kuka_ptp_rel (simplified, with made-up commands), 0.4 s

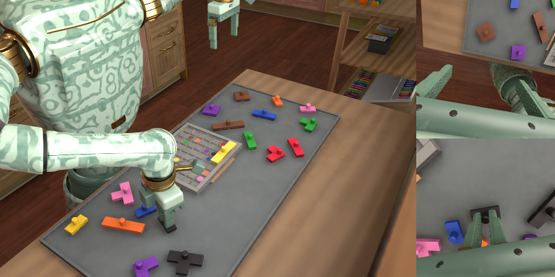R joints 105 40 -109 97 -115 86 -38, 525 -206 834, 0 0 -100, 94 -35 0, 13. L joints 118 87 -81 137 159 -134 103, 321 351 1022, 0 0 -100, 0 -100 0, 110. Torso joints 248. Base. Camera 929 -578 1491, -47 63 -62, 82 57 -3

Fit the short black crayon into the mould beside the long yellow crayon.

R: PTP_REL {A1 3.31, A2 -0.14, A3 1.01, A4 1.49, A5 1.23, A6 3.54, A7 0.80}
R: GRIP(9.7)
L: PTP_REL {A1 0.00, A2 0.13, A3 0.01, A4 0.07, A5 -0.01, A6 0.01, A7 -0.07}
